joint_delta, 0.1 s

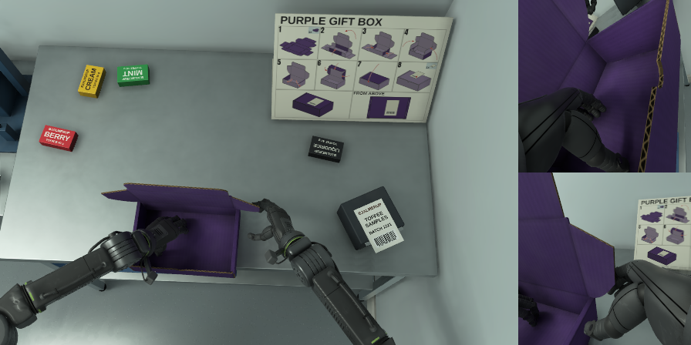R joints 98 53 -105 91 98 -21 51, 639 -158 970, 10 71 -70, 99 -4 11, 52, tips 12 8 105, 18 74 106, 3 71 106, -10 71 102, -23 75 92. L joints 91 29 -102 84 81 -42 18, 607 42 864, 1 -1 -100, -73 68 -1, 70, tips 13 2 104, 17 -81 105, 3 -80 105, -11 -81 102, -23 -80 90. Torso joints 638. Base. Camera 325 -182 2160, 34 1 -94, 5 -100 1

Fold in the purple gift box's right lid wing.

R519510472545432513581498t500500500i500496500m500500500r500500500l500500500 L492495496491503500496499t502499500i500500500m500499502r500500500l500499500 B500500500
